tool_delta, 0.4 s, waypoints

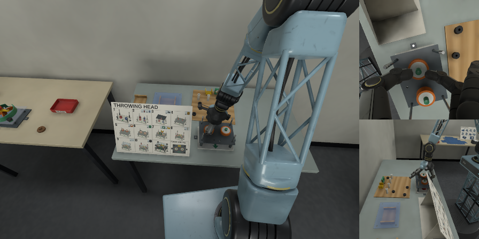R 168 776 557, -14 99 8, 36 -2 93, 25, tips 0 -26 158, 30 123 159, 0 23 160, -30 125 157. Base. Camera 1714, 0 79 62, 100 0 0

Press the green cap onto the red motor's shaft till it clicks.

R499500496503486500501t500500500i500501499m500500500r500500500 B500500500
